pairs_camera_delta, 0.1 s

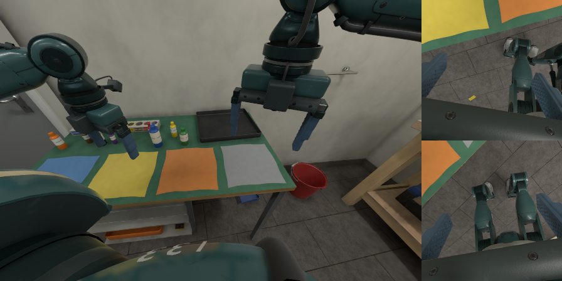R 106 -10 280, 0 76 64, 93 24 -28, 110. L -249 19 370, 0 77 64, 93 24 -28, 110. Base. Head 22 40. Camera 522, 0 -77 -64

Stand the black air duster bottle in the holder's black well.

R: position x=+0 y=+0 z=+0 | L: position x=+0 y=+0 z=+0 | base forward=-11 left=+35 turn_left=-2.9
